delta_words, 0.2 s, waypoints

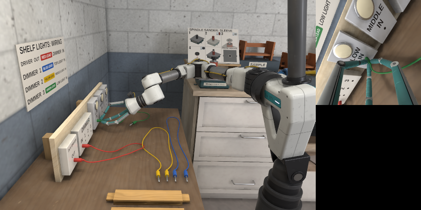R -260 474 1044, -88 47 -2, 47 88 1, 7, tips 0 -9 198, 10 8 200, -4 6 199. Base. Camera 529, 1 35 94, 100 -3 0

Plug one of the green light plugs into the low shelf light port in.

R left 4 up 1 away 2 tipaway 0 close 7t500503499i491493497m509492497 B500500500
